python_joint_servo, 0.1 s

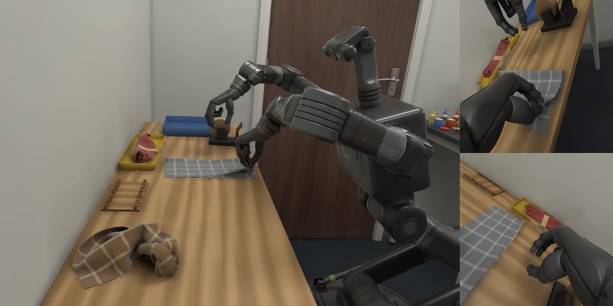R joints 144 64 -108 118 -94 60 -124, 537 -212 909, 5 22 -98, 99 12 7, 23, tips 15 28 124, 24 65 125, 6 66 125, -10 40 66, -22 39 59. L joints 131 26 -102 122 75 -54 62, 446 -42 829, 0 -3 -100, -70 71 -2, 0, tips 15 -42 123, 23 -54 125, 7 -54 125, -10 -43 56, -22 -42 51. Torso joints 103. Base. Camera 627 1052 1231, -10 -94 -32, -99 9 6
right.servo_j([2.509, 1.112, -1.879, 2.065, -1.638, 1.055, -2.172])
right.gripper.move(0.023)
right.move_thumb(0.015, 0.028, 0.124)
right.move_index(0.024, 0.065, 0.125)
right.move_middle(0.006, 0.066, 0.125)
right.move_ring(-0.010, 0.040, 0.066)
right.move_little(-0.022, 0.039, 0.059)
left.servo_j([2.292, 0.449, -1.775, 2.134, 1.301, -0.945, 1.075])
left.gripper.move(0.000)
left.move_thumb(0.015, -0.042, 0.123)
left.move_index(0.023, -0.054, 0.125)
left.move_middle(0.007, -0.054, 0.125)
left.move_ring(-0.010, -0.043, 0.056)
left.move_little(-0.022, -0.042, 0.051)
torso.move(0.103)
base.move(0.000, 0.000, 0.000)

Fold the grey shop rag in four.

right.move_middle(0.007, 0.066, 0.125)
right.move_little(-0.021, 0.039, 0.059)
left.servo_j([2.292, 0.453, -1.775, 2.137, 1.301, -0.945, 1.074])
left.move_thumb(0.018, -0.063, 0.114)
left.move_index(0.021, -0.045, 0.121)
left.move_middle(0.005, -0.042, 0.119)
left.move_ring(-0.010, -0.042, 0.056)
left.move_little(-0.021, -0.042, 0.051)
